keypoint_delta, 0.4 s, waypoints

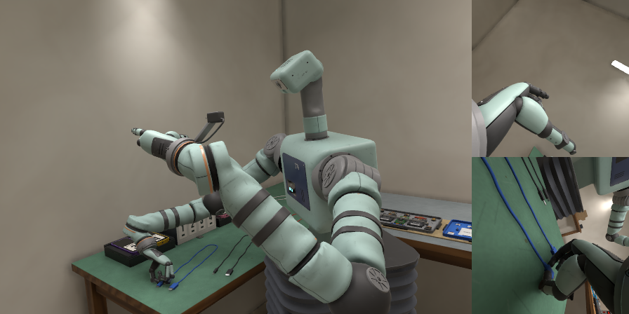R -258 566 1031, -5 93 -35, 91 -11 -41, 3, tips 14 26 89, 16 48 91, 5 37 61. L -156 70 719, -11 -5 99, 97 21 12, 61, tips 13 11 103, 13 -89 104, 5 -37 63. Base. Camera 566, -1 17 99, 100 5 0

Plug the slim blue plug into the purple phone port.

R502485501500500500490501501t502515493i503486492m500500496 L500500500495499500504501501t500500500i501500500m500501501 B500500500
